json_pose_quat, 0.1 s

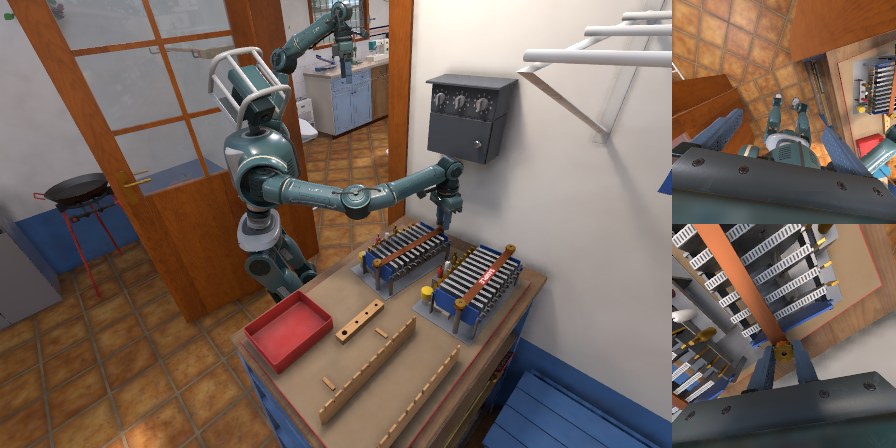R 619 -337 1037, 1 1 -100, -19 98 1, 25. L 395 131 1448, 0 0 -100, 0 -100 0, 110. Base. Camera 191 -1169 1683, 7 82 -57, 99 -14 -9
{"right": {"position": [0.619, -0.337, 1.037], "rotation": [0.003, -0.093, 0.996, 0.005], "gripper": 0.025}, "left": {"position": [0.395, 0.131, 1.448], "rotation": [0.001, 1.000, 0.001, 0.001], "gripper": 0.110}, "base": [0.000, 0.000, 0.000]}

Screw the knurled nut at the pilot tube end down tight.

{"right": {"position": [0.621, -0.337, 1.037], "rotation": [0.000, 0.142, 0.990, 0.012], "gripper": 0.000}, "left": {"position": [0.396, 0.131, 1.448]}}
